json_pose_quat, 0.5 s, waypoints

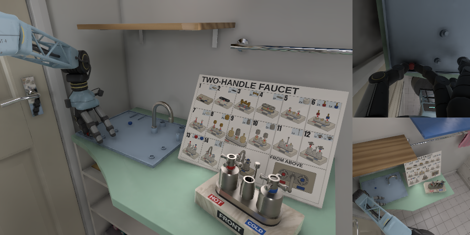R 653 377 850, 0 0 -100, 5 -100 0, 12, tips 0 -18 176, 30 115 164, 0 17 177, -30 115 165. Camera 249 -393 1250, 72 56 -40, 61 -79 -1
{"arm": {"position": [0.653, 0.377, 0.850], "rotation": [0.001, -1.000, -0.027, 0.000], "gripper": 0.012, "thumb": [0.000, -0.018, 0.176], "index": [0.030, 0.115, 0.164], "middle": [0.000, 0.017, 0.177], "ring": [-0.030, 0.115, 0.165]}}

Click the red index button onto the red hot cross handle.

{"arm": {"position": [0.653, 0.375, 0.857], "gripper": 0.000, "thumb": [0.000, -0.010, 0.172], "index": [0.030, 0.102, 0.172], "middle": [0.000, 0.005, 0.173], "ring": [-0.030, 0.099, 0.175]}}
